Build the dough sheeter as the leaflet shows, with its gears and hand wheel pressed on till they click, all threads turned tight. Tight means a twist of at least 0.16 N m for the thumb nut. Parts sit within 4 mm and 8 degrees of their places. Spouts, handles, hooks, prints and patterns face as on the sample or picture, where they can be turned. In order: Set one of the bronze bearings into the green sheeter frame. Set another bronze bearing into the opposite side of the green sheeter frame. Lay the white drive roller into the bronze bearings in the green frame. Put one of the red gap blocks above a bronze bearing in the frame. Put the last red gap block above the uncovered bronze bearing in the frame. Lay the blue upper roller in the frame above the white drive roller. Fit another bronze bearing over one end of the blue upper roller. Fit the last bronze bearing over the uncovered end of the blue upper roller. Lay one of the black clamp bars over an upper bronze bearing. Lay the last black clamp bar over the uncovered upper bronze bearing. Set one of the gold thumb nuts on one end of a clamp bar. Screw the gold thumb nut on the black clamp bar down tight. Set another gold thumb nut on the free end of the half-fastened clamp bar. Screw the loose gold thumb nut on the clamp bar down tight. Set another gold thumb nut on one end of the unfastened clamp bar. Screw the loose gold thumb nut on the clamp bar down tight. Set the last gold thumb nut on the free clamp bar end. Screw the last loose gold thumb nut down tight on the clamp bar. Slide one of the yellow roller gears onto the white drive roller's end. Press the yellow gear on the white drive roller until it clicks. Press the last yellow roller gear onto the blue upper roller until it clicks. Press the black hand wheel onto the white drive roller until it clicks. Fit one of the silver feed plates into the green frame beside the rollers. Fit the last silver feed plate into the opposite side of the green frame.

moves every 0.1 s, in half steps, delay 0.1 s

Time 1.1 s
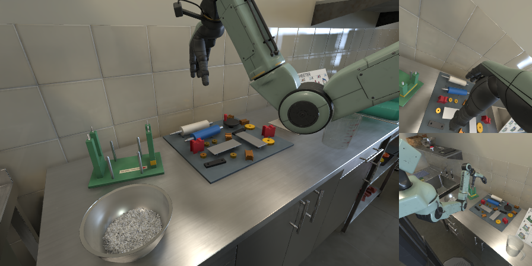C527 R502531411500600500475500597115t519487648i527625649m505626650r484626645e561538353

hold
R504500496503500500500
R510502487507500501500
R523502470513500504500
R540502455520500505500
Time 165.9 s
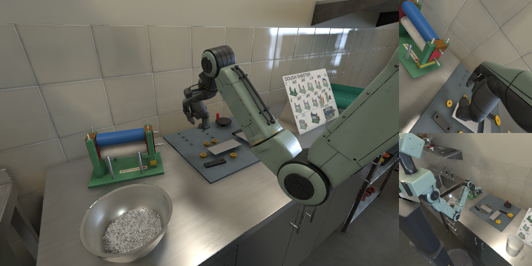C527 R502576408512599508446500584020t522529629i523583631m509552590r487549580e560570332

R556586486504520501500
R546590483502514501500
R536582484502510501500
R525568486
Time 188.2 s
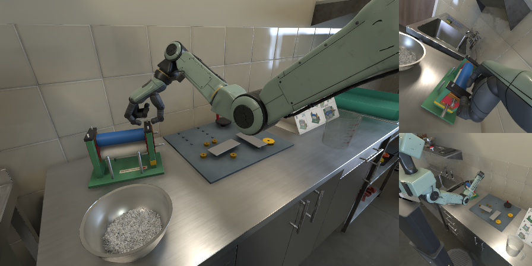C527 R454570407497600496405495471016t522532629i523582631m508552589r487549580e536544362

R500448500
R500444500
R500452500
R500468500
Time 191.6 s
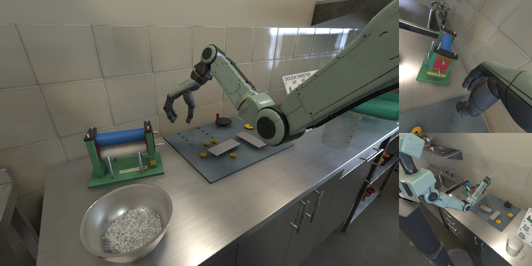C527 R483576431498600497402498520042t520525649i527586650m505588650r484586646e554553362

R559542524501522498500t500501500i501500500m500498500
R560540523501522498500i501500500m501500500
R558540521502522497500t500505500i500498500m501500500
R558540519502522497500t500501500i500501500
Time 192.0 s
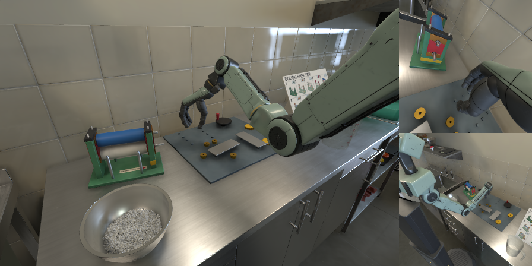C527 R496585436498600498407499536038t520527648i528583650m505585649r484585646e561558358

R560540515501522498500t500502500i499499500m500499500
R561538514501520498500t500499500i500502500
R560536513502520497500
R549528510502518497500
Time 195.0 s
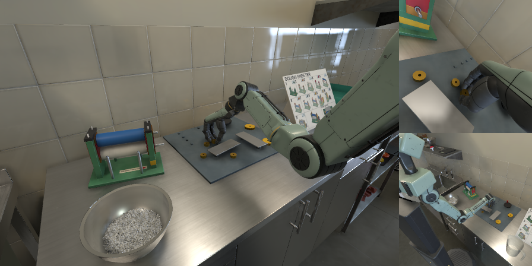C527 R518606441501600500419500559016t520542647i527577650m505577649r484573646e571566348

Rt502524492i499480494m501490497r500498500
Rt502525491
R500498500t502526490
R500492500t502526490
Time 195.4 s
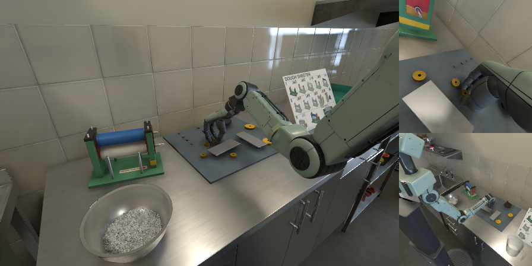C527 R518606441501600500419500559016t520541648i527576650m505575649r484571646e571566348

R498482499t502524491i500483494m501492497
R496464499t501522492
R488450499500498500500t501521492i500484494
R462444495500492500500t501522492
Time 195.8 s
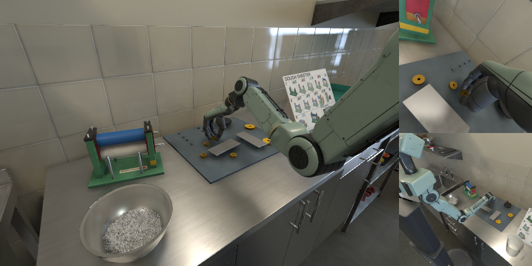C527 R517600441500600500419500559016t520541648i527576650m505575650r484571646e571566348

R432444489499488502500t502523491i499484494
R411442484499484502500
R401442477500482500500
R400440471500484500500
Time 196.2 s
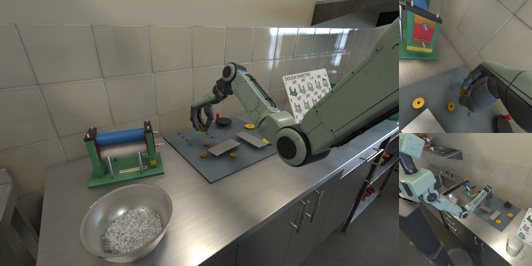C527 R501588439500600500414500551016t520541648i527576650m505576650r484571646e565562353

R403438468500484500500
R404436462500482500500t502524491i499483494m500491496
R405436458499482502500
R409438453499484502500
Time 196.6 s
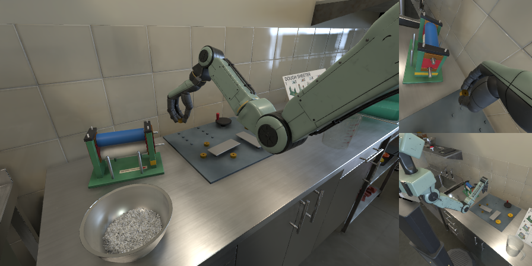C527 R480574431501600500408501539016t520541647i527576650m505575649r484571646e553555358

R414438449499484502500
R421440449500486500500
R431448452500488500500
R447474458500490503500
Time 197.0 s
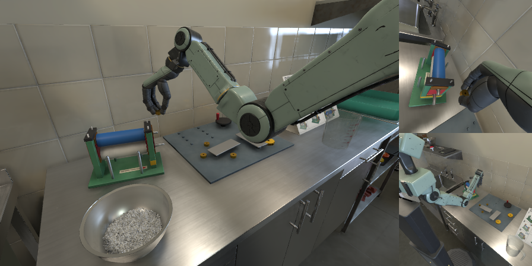C527 R461561420501600500404501528016t520541647i527576650m505575649r484571646e540548360

R463500469499492502500
R482516485
R495518497
R500512500
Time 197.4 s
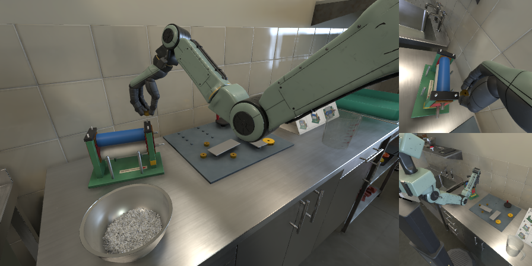C527 R454561414501600500403501524016t520541647i527576650m505575649r484571646e536546358

hold
hold
R502500494502500501500
R501502488503500502500
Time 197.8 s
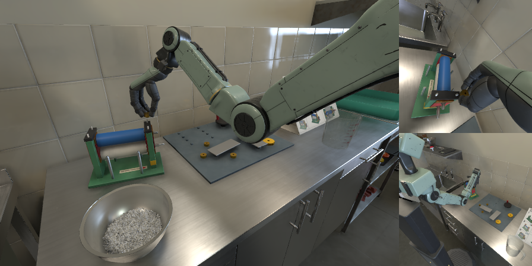C527 R454562414500600500403500524016t520541647i527576650m505575649r484571646e536547358

R500502483505500503500
R501502481504500505500
R502506487
R501508496t501524491i500482494
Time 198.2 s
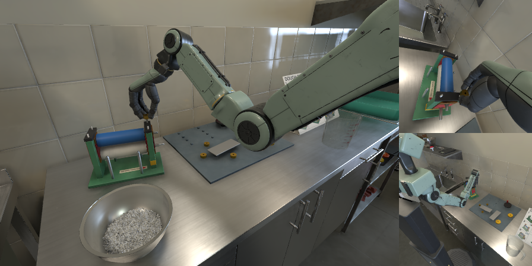C527 R454563411497600502403497524016t520541647i527576650m505575649r484571646e538550354

R499506502
R498506503
R497502500
R498500496
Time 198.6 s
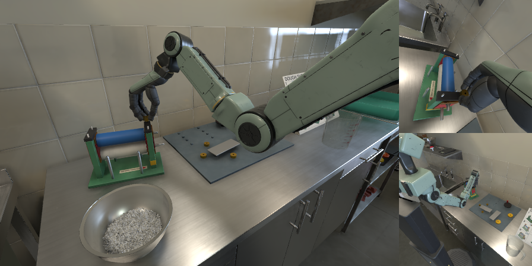C527 R454564411497600502403497524015t520541648i528575650m505575649r484571646e538551354

R501500496
R504500498
R504500501t502523491i499484494
R502502504
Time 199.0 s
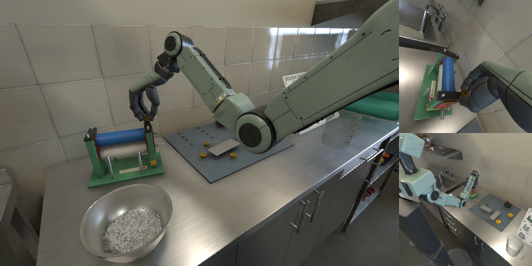C527 R454564410497600502403497524016t519541647i528575650m505575649r484571646e538551353

R498502503
hold
R498504499
R500508497
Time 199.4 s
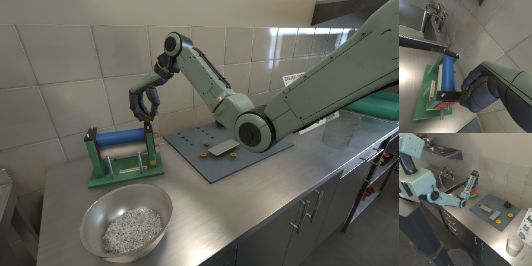C527 R454565411497600502403497524016t519540647i528575649m505575649r484571646e538551354

R501506498t502525491i499483494
R501502498
Rt503526490m501491496
hold
Rt502519494i498487496m501493498
Rt500507498i499496499m500497499
Rt500499500i501500500m499500500
Ri501500500m500501500r500501500
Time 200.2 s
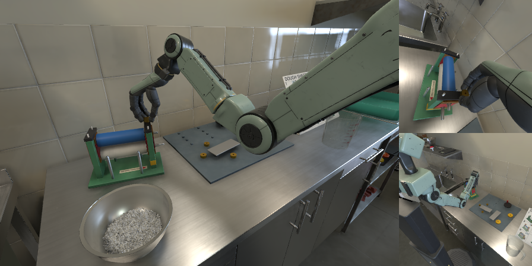C527 R454566411497600502403496524018t519539648i528576650m504576649r484571646e539551353

Rt500499500i501500500r500502500
Ri500501500m501501500
R500502500t500497500i500503500m500503500r500504500
Rt500491500i499508499m500507499r500509500
Rt500489501i499509500m500510500r500512500
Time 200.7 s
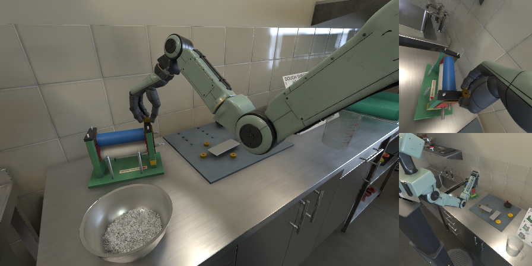C527 R454566410497600502403497524023t519537648i529578650m505579649r484574646e539552353

Ri499506500m500506500r500510500
Rt501496501i499502501m500502501
hold
R499498502
R492488504498498496500
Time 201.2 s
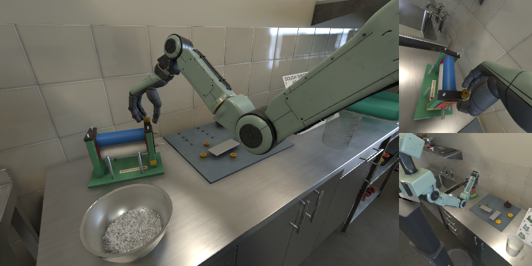C527 R454566410497600502403497524040t519527649i527586650m505586650r484586646e539552353

R486482510495498494500
R480488511
R480500503
R479504488
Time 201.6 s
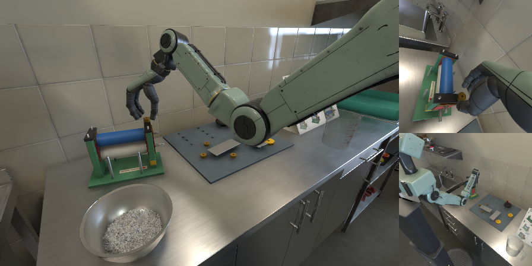C527 R452564412500600500403500523040t520527649i527585650m505586650r484586646e535547356

R474502474
R464502482t501505499
R457504502
R466504525t500507499
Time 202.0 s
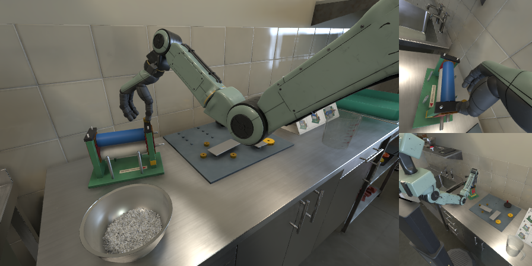C527 R446564409500600500403500523044t520522649i527585650m505586650r484586646e532546355

R481502541t498507499
R508500545
R526500536t497500500
R538500515t498496501
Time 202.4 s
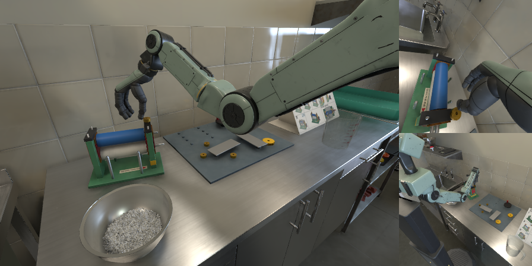C527 R442564415501600500403501523035t521531648i527585650m505586650r484586646e530541359

R543500494t498493501
R533500474t500494501
R518502461t502493501
R493502458t503495501
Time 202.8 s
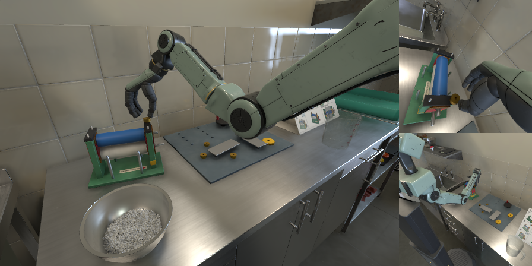C527 R450564416500600500403499523037t517529648i527585650m505586650r484586646e534545358

R474504464t504497501
R459502481t504501500
R457502502
R466502525t501506500
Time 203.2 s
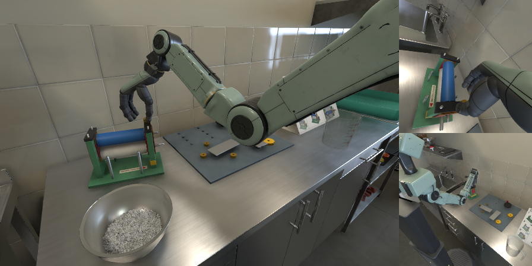C527 R446564409500600500403500523046t520520649i527585650m505586650r484586646e532546355

R482502539t499507499
R508502545t496506499
R528502540t493503499
R541500519t494499500
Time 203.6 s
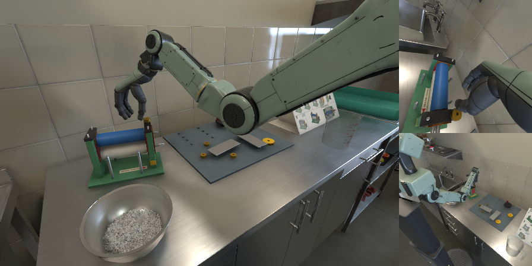C527 R442564415500600500403500523036t524530648i527585650m505586650r484586646e529541359

R545500495t494495501
R536502474t497493501
R520504461t500492501
R494504459t502493501
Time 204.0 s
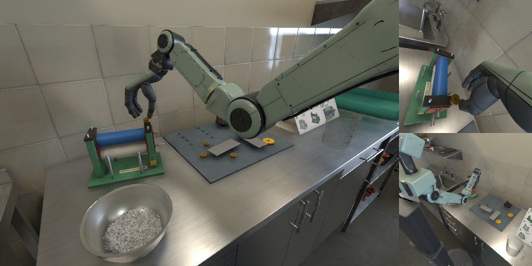C527 R450564416499600500403499523035t516531648i527585650m505586650r484586646e534545358

R475504466t504496501
R461504482t505499501
R457504502t505503501
R467504523t503507500
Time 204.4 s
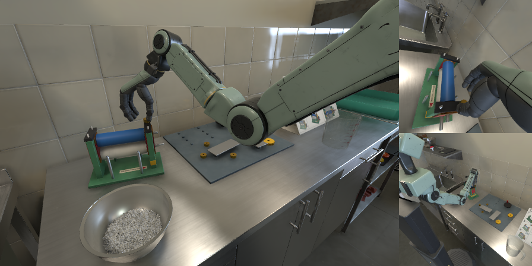C527 R446564409500600500403500523047t518520649i527585650m505586650r484586646e532546355

R480504539t500509499
R505506545t496508499
R526504540t493505499
R539502520t494500500
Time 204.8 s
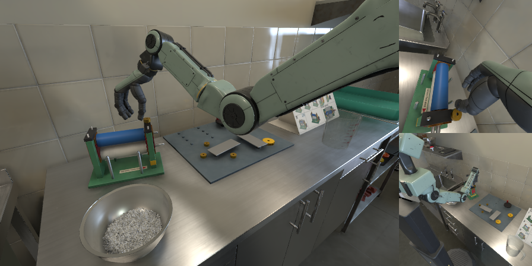C527 R442564415501600500403501523037t524530649i527585650m505586650r484586646e529541359

R546500498t494496500
R536502474t497493501
R519502459t499492501
R494504459t502493501
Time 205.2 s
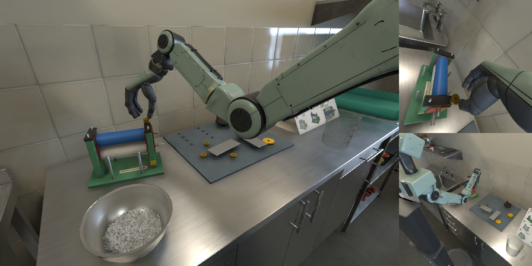C527 R450564416499600500403499523034t516532648i527585650m505586650r484586646e534545358

R475504466t504495501
R461504482t506498501
R456506503
R464506524t506506500
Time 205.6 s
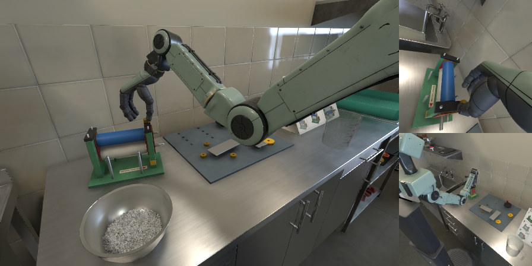C527 R446564409500600500403500523047t516520649i527585650m505586650r484586646e532546355

R478508538t504511499
R499508543t500518499
R516508540t494524498
R529508528t493527498
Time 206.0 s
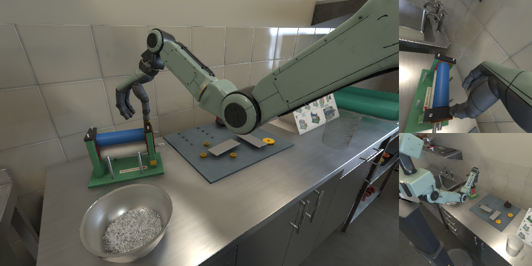C527 R443564414501600499403502523057t532510650i527585650m505586650r484586646e529541359

R536506511t488527497
R531504487t487525496
R522500472t486518496
R516502474t486512496
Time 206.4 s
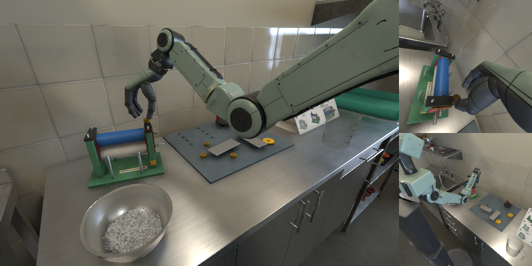C527 R450563415500600499403500523035t527532648i527585650m505586650r484586646e534545358

R513504485t491505498
R509508494500500500500t495500500
R504512501t503489503
Rt505485504
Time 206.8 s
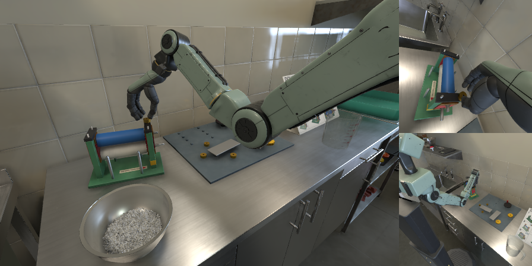C527 R453564411500600500403500523024t513542645i527585650m505586650r484586646e536549355

Rt506482504
Rt505487503
Rt502496501
R501498498500498500500t500501500
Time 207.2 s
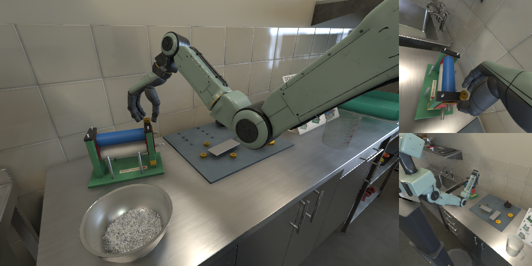C527 R453566411500600500403500523040t519526649i527585650m505586650r484586646e537549355

R501498498500486500500
R500500500500472500500
R500500503500466500500
R500500503500468500500
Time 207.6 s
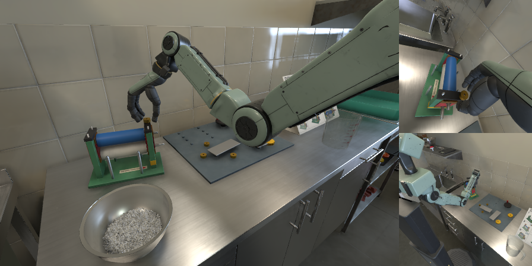C527 R454565411500600500401500512040t520526649i527585650m505586650r484586646e537548357

R500500500500482500500
hold
hold
Rt500503500i500497500m501498500r500498500
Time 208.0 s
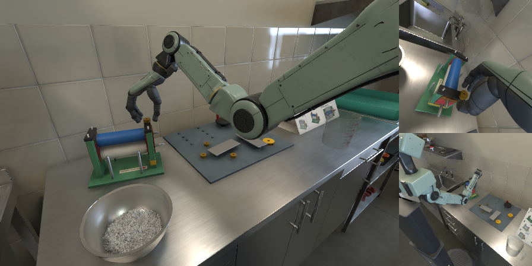C527 R453566411500600500400500497040t520527649i527585650m505586650r484586646e536545359

Rt500506500i500494500m501494500r500494500
Rt500509500i500491500m500491500r500491500
Rt500511500m500490500r500490500
Rt500505500i500494500m500495500r500495500
